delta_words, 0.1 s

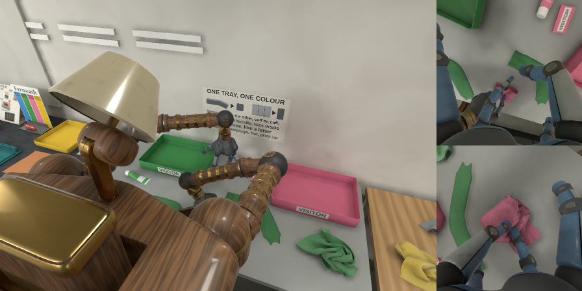R 4 1063 793, 54 82 -20, -77 57 29, 1, tips 0 -9 183, 115 0 177, 0 11 182, -123 0 175. L 27 879 1006, 0 100 0, 65 0 76, 62, tips 0 41 179, 146 0 158, 0 -41 179, -145 0 158. Base. Camera 1908, 0 60 80, 100 1 0

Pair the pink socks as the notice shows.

R right 2 down 3 near 1 close 1t500498495i518500490m500498494r488500492 L open 1t500500500i500500500m500500500r499500499 B500500500
